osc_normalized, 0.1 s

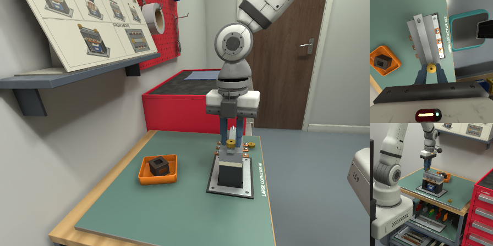R 470 24 957, 0 0 -100, -99 10 0, 23. Base. Camera 429 458 1199, 31 -86 -40, -95 -31 -7

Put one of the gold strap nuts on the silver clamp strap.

[0.000, 0.000, 0.000, -0.003, 0.005, -0.320, 0.77, 0.000, 0.000, 0.000]
